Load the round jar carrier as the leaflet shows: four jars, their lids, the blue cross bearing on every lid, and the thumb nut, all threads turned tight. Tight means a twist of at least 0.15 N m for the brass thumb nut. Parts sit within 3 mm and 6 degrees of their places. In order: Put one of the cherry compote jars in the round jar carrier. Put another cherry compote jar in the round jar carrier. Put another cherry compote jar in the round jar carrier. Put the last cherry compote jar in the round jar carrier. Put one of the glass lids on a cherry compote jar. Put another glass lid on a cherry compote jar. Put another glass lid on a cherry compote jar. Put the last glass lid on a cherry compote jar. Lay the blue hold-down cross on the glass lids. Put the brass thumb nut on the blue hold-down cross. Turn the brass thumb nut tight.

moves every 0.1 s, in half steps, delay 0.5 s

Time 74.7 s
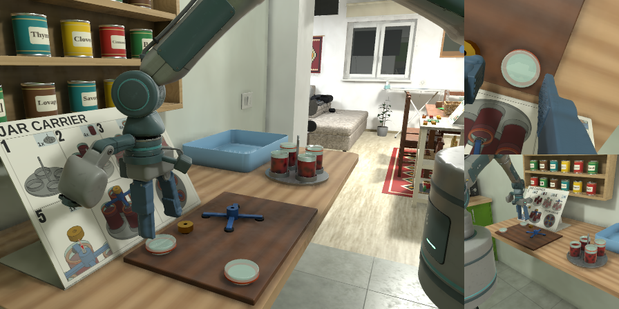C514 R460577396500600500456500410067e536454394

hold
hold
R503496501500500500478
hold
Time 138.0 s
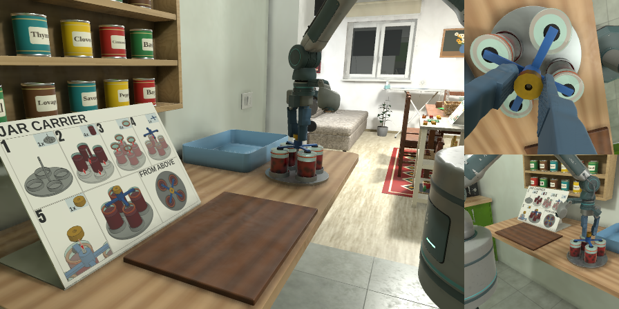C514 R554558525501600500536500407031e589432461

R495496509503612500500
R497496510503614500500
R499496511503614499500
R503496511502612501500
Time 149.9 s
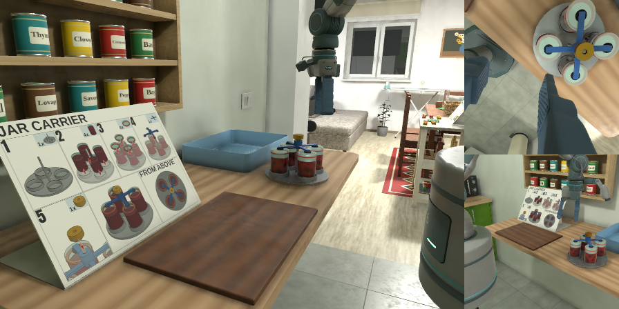C514 R565535512500600500501500600063e601414444

hold
hold
hold
hold
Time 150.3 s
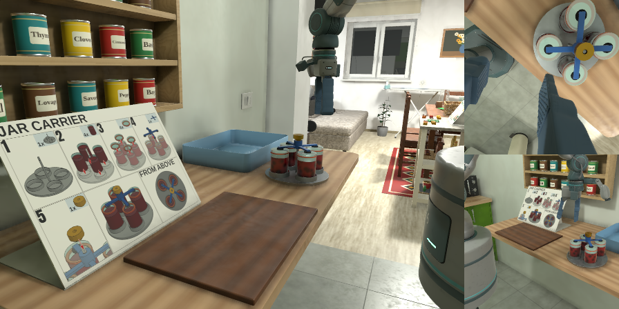C514 R565535512500600500501500600063e601414444

hold
hold
hold
hold
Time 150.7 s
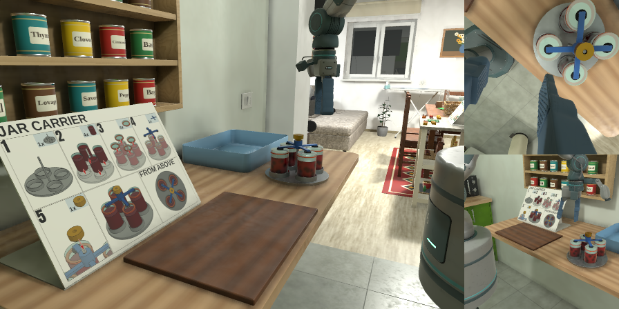C514 R565535512500600500501500600063e601414444

done
